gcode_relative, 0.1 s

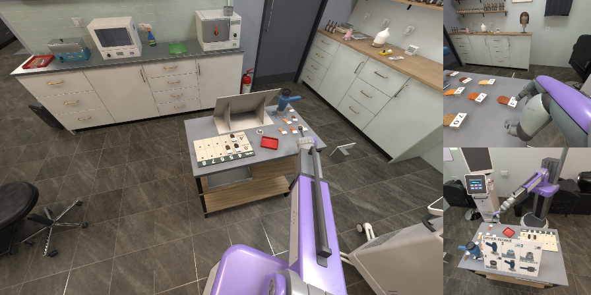R 835 -41 68, 54 30 -79, 48 -88 -1, 24, tips 15 18 121, 15 77 123, 6 36 87, -8 31 78, -18 32 70. Base. Head 20 50. Camera 29 197 818, 60 22 -77, 34 -94 0

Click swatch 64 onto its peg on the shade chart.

G91 G1 X2.9 Y-6.6 Z-1.5 A0.0 B0.0 C0.0 S23.4
